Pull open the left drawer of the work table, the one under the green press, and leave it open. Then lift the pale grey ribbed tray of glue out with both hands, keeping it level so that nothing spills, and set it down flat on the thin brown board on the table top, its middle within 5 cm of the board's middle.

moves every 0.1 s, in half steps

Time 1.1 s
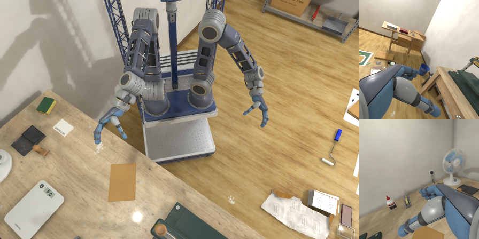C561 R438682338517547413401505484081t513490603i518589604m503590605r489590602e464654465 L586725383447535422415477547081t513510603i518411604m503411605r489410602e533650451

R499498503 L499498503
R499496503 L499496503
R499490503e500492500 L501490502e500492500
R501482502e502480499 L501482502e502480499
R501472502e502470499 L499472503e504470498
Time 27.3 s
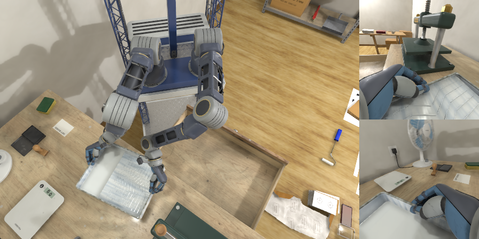C561 R393755339482560422405509529000t512532604i518543605m502543604r489542602e452652350 L469754307456560433414492550000t517467605i518457605m507456604r490457602e528671360

R488524494500504500500 L485524483
R495526498 L494526492m498510494
R498522501 L499524498m500507496
R501516502 L503516501500500500500
R501510502 L503510501
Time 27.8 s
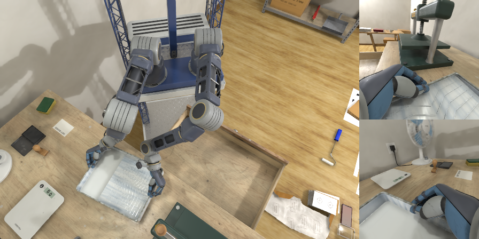C561 R392761339481559422405509530000t513532604i518543605m502543604r489542602e451659349 L468760305455560434414492551000t516467605i518457605m503456604r490457602e525677360

L501504502
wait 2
Rt502520492i499492496m501496498r501496498 Lt502480492i499510496m501503499r500503499
R502502504t499500500i500499500m500499500r500499500 L501498502t499500500i500501500m500501500r500501500
R501500502t500498500i500502500m500502500r500502500 Lt500502500i500498500m500498500r500498500
Rt500497499i500504500m499504500r500504500 L501496502t500503500i500496500m499496500r500496500
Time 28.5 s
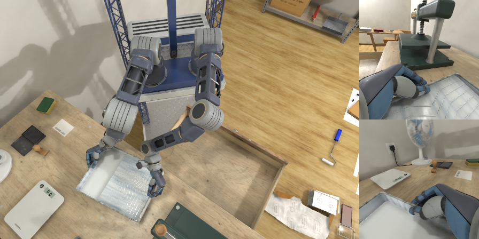C561 R392761339481560422405509530002t513529605i518544605m502544604r489543602e451659349 L468760305455560434414492551003t517470605i518455605m503455604r490456602e525677360

R503496501t500492499i501513500m500509499r499515500 L499494503t499509499i501489500m499488501r500491500
R502492504t500478499i500520501m500518501r500523500 L501490502t497522498i499477499m500479500r500483500
R502488504t500470500i499527502m500528502r500531500e507492501 L502486504t497530499i499471500m501469501r500471501
R503482505t500469499i499534499m501533502r501529501e510488502 L503480505t498532498i499466499m501467500r500469501
R502468508r501521499 L505466511t499522498m501477500r500477500
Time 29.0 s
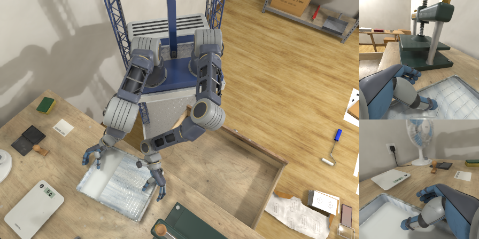C561 R393758339481560422405509530072t513495605i518582606m502579607r489581604e452657350 L468757305455560434414491551075t514504604i518417606m503417606r489421603e526675360

R499454512m501516498r501511499 L510452517t499511498r500487499
R492442520m501507499r500506499 L518442529r500492499e531456501
R484434527 L525434539e541450503
R478430533 L530430545
R474430534 L532432549
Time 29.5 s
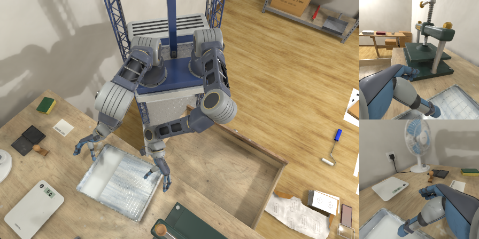C561 R389742345481560422405509530081t513490603i518589604m503589605r490589602e449642354 L474740314455560434414491551081t513511603i518411604m503411605r489410602e534662361

R476438529 L528440544
R481450525 L522452536
R486466518 L517468525
R492478511 L510478517
R496488506 L504488509
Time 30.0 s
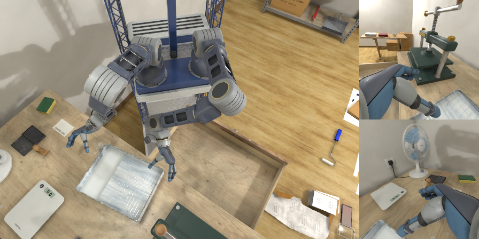C561 R385732350481560422405509530081t513490603i518589604m503589605r490589602e446631359 L479731321455560434414491551081t513511603i518411604m503411605r489410602e540651363

hold
hold
hold
hold
hold
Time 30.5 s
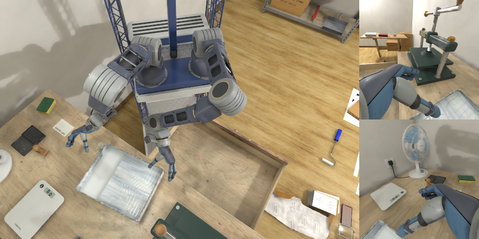C561 R385732350481560422405509530081t513490603i518589604m503589605r490589602e445631359 L479731321455560434414491551081t513511603i518411604m503411605r489410602e540651363

hold
hold
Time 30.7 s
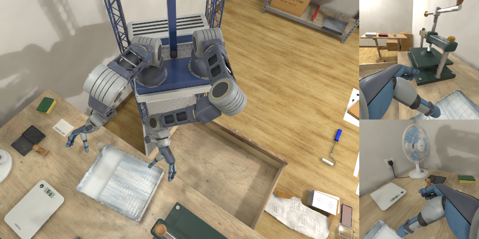C561 R385732350481560422405509530081t513490603i518589604m503589605r490589602e445631359 L479731321455560434414491551081t513511603i518411604m503411605r489410602e540651363

hold
hold
hold
hold
hold
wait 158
done
